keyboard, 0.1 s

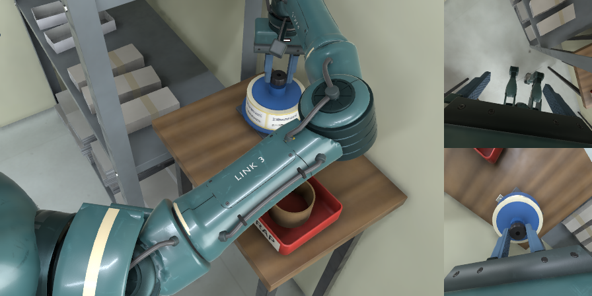R 122 594 660, 0 100 0, -100 0 4, 32. L -428 444 598, 0 100 0, 99 0 -15, 110. Base. Camera 712, 1 78 62, 100 -1 0

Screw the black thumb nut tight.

R> q1 z15
